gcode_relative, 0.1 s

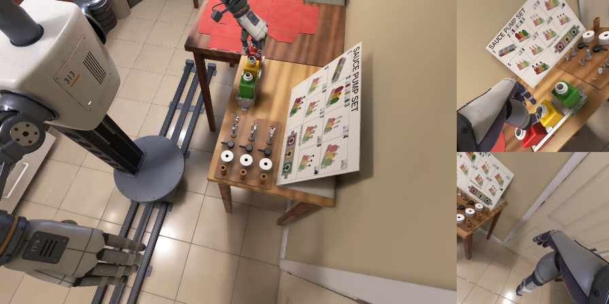R 431 -396 1194, 0 0 -100, 100 0 0, 96, tips 15 -12 123, 21 106 124, 4 106 125, -13 107 122, -28 104 102. L 569 294 1011, 0 0 -100, -96 26 0, 9, tips 15 -29 124, 16 -63 125, 7 -44 71, -10 -41 63, -22 -40 57. Base. Camera 656 -356 1626, -12 38 -92, 97 23 -3

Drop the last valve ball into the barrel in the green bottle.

T2 G91 G1 X-1.0 Y-10.6 Z5.5 A0.0 B0.0 C0.0 S9.9
T2 M100 (thumb) 0.1 1.0 0.0
T2 M100 (little) 0.0 0.0 1.1
